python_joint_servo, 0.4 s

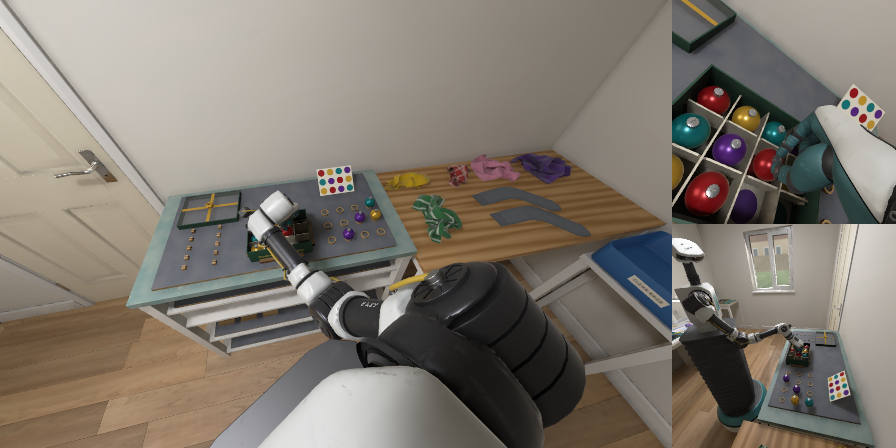R joints 26 -1 76 -22 -71 36, 577 -283 85, 0 0 -100, 82 -57 0, 0, tips 15 36 124, 16 57 126, 7 45 63, -10 43 56, -22 42 51. Torso joints 447. Base. Head -42 49. Camera 51 -56 717, 49 -44 -75, -67 -74 0
arm.servo_j([0.458, -0.013, 1.321, -0.387, -1.247, 0.631])
arm.gripper.move(0.000)
arm.move_thumb(0.015, 0.036, 0.124)
arm.move_index(0.016, 0.057, 0.126)
arm.move_middle(0.007, 0.045, 0.063)
arm.move_ring(-0.010, 0.043, 0.056)
arm.move_little(-0.022, 0.042, 0.051)
torso.move(0.447)
base.move(0.000, 0.000, 0.000)
head.move(-0.732, 0.851)

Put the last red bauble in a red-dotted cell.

arm.servo_j([0.452, -0.012, 1.290, -0.391, -1.210, 0.647])
arm.move_thumb(0.017, 0.047, 0.120)
arm.move_index(0.018, 0.045, 0.121)
arm.move_ring(-0.011, 0.042, 0.056)
arm.move_little(-0.021, 0.041, 0.051)
